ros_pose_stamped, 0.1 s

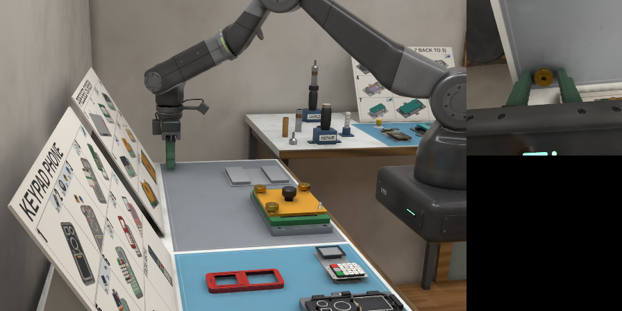R 638 -354 15, 0 0 -100, 1 100 0, 38. Base. Camera 717 1020 424, -17 -95 -27, -99 17 2
pose: {position: {x: 0.6378, y: -0.3545, z: 0.0154}, orientation: {x: -0.004, y: -1.000, z: -0.001, w: 0.000}}
gripper: {position: 0.0378}
base: {forward: 0.0000, left: 0.0000, turn_left: 0.000}

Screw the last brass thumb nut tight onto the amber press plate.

pose: {position: {x: 0.6376, y: -0.3553, z: 0.0153}, orientation: {x: -0.004, y: -1.000, z: -0.001, w: 0.000}}
gripper: {position: 0.0168}
